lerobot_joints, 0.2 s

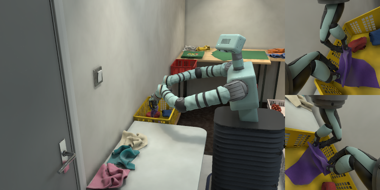R joints 73 46 -59 84 73 -64 47, 642 -116 175, 2 1 -100, 89 45 3, 2, tips 13 34 104, 18 48 106, 3 50 104. L joints 79 20 -57 66 63 -70 54, 644 -44 168, 2 -2 -100, -89 46 -3, 1, tips 14 -25 105, 18 -39 105, 3 -37 105. Torso joints 180. Base. Camera 147 1750 997, 29 -89 -36, -96 -29 -3
{"right_j1.pos": 72.8, "right_j2.pos": 46.0, "right_j3.pos": -59.3, "right_j4.pos": 84.2, "right_j5.pos": 73.0, "right_j6.pos": -63.6, "right_j7.pos": 46.6, "right_grip.pos": 3, "right_thumb_x.pos": 13.2, "right_thumb_y.pos": 33.7, "right_thumb_z.pos": 104.4, "right_index_x.pos": 17.8, "right_index_y.pos": 47.7, "right_index_z.pos": 105.6, "right_middle_x.pos": 3.4, "right_middle_y.pos": 49.7, "right_middle_z.pos": 104.3, "left_j1.pos": 78.6, "left_j2.pos": 20.1, "left_j3.pos": -57.4, "left_j4.pos": 66.3, "left_j5.pos": 63.4, "left_j6.pos": -69.6, "left_j7.pos": 53.9, "left_grip.pos": 1, "left_thumb_x.pos": 13.8, "left_thumb_y.pos": -24.8, "left_thumb_z.pos": 104.9, "left_index_x.pos": 18.0, "left_index_y.pos": -39.4, "left_index_z.pos": 104.6, "left_middle_x.pos": 2.8, "left_middle_y.pos": -37.4, "left_middle_z.pos": 104.8, "t1.pos": 180.5, "forward.pos": 0.0, "left.pos": 0.0, "turn_left.pos": 0.0}

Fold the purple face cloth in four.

{"right_j1.pos": 74.8, "right_j2.pos": 48.6, "right_j3.pos": -58.3, "right_j4.pos": 88.6, "right_j5.pos": 75.7, "right_j6.pos": -67.4, "right_j7.pos": 49.6, "right_grip.pos": 0, "right_thumb_x.pos": 15.3, "right_thumb_y.pos": 54.0, "right_thumb_z.pos": 95.0, "right_index_x.pos": 17.0, "right_index_y.pos": 32.5, "right_index_z.pos": 99.0, "right_middle_x.pos": 3.7, "right_middle_y.pos": 44.3, "right_middle_z.pos": 102.0, "left_j1.pos": 79.7, "left_j2.pos": 22.5, "left_j3.pos": -56.0, "left_j4.pos": 72.5, "left_j5.pos": 65.5, "left_j6.pos": -74.9, "left_j7.pos": 57.9, "left_grip.pos": 0, "left_thumb_x.pos": 15.5, "left_thumb_y.pos": -47.5, "left_thumb_z.pos": 96.7, "left_index_x.pos": 15.0, "left_index_y.pos": -25.1, "left_index_z.pos": 97.4, "left_middle_x.pos": 3.8, "left_middle_y.pos": -31.1, "left_middle_z.pos": 100.8, "t1.pos": 180.5, "forward.pos": 0.0, "left.pos": -0.2, "turn_left.pos": 0.0}
